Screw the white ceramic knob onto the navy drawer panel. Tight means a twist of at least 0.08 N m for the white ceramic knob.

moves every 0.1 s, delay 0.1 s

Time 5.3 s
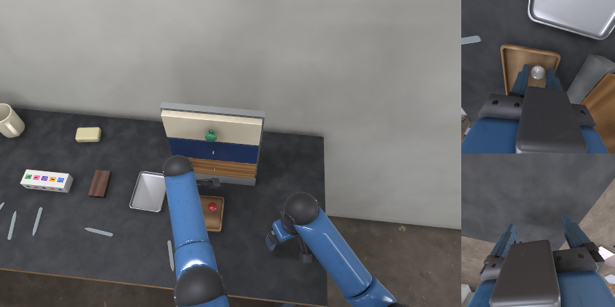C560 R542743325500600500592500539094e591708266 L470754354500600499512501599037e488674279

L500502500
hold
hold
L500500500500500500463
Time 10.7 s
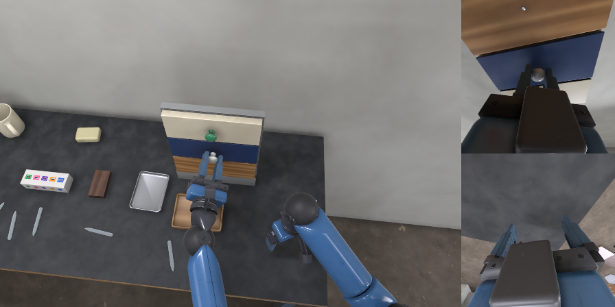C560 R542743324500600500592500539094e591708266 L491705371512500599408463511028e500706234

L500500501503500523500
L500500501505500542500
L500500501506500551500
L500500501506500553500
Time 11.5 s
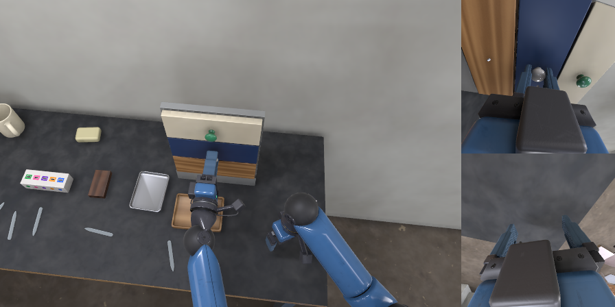C560 R542743324500600500592500539094e591708266 L491705371512500599507400499028e500706234

L500499501507500553500
L500499501507500553500
L500499501507500553500
L500499501507500553500
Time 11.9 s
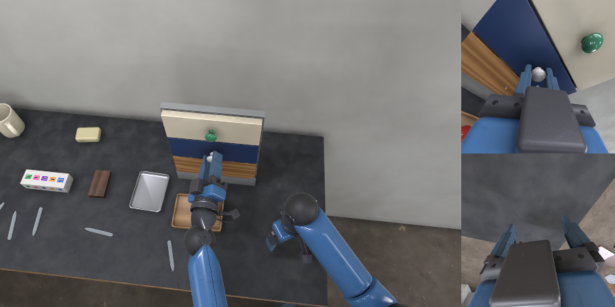C560 R542743324500600500592500539094e591708266 L491705371512501599577437491028e500706234

L500499501507501553500
L500499501507501553500
L500499501507501553500
L500499501506501552500
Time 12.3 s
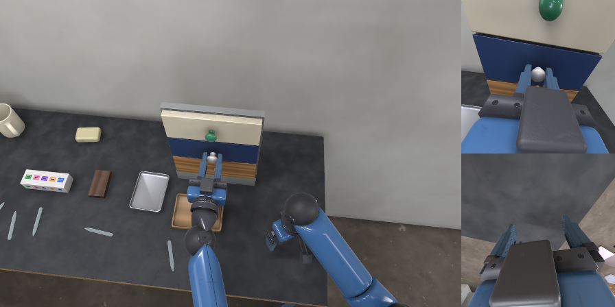C560 R542743324500600500592500539094e591708266 L491705371511500599599513489028e500706234

L501499501506501552500
L501499501506501553500
L501499501506501553500
L501499501506501553500
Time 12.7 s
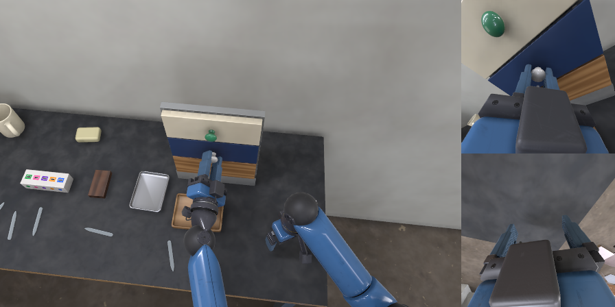C560 R542743324500600500592500539094e591708266 L491705371511500599559581493028e500706234

L501499501506500553500
L501499500506500549500
L500499499503500530500
L500499497501500510500
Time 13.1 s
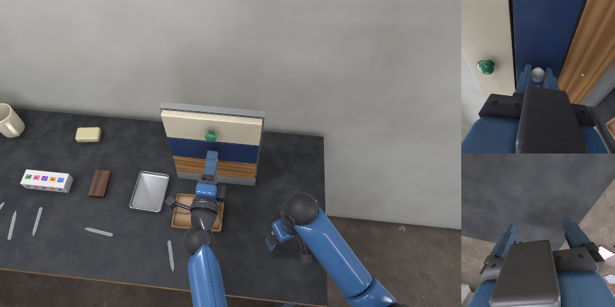C560 R542743324500600500592500539094e591708266 L491705371512500599494600501028e500706234

hold
hold
hold
L501499499500500498515
L501499500499500493509
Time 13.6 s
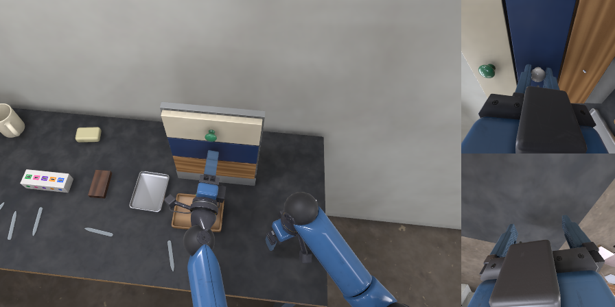C560 R542743325500600500592500539094e591708266 L491705371512500599485599502028e500706234

L501499500497500475500
L501500500495500457500
L500501500494500449500
L500500500494501447500
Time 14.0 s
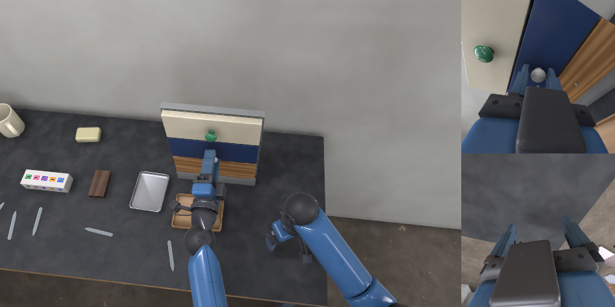C560 R542743324500600500592500539094e591708266 L491705371512500599531595497037e500706234

L500500500493501447500
L500500500493500447500
L500500500494500447500
L500500500494500447500
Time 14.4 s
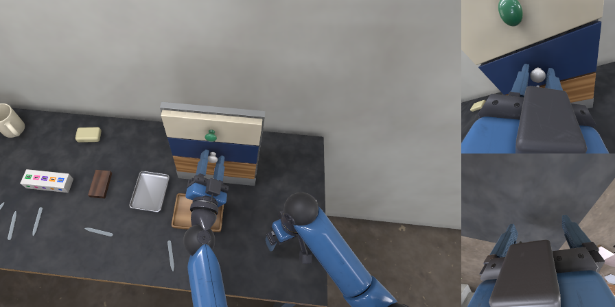C560 R542743324500600500592500539094e591708266 L491705371512500599590541489037e500706235

L500500500493500447500
L500499500493500447500
L500499499494500447500
L500499499494500447500
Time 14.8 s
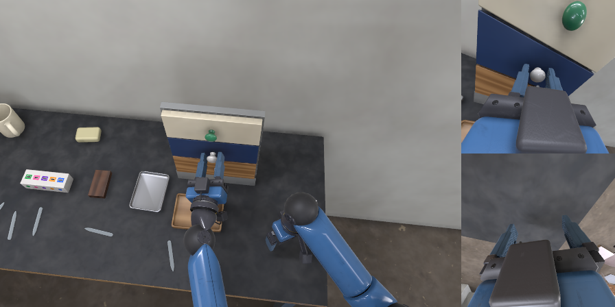C560 R542743324500600500592500539094e591708266 L491705371512500599592461489037e500706235

L500500500494500447500
L500500500494500447500
L500500500494500447500
L500500500494500448500
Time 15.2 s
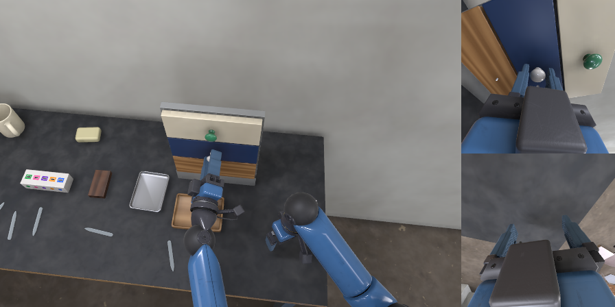C560 R542743324500600500592500539094e591708266 L491705371512500599534406496037e500706235

L500499500494501447500
L500499500494501447500
L500500500494500448500
L500500499493500447500
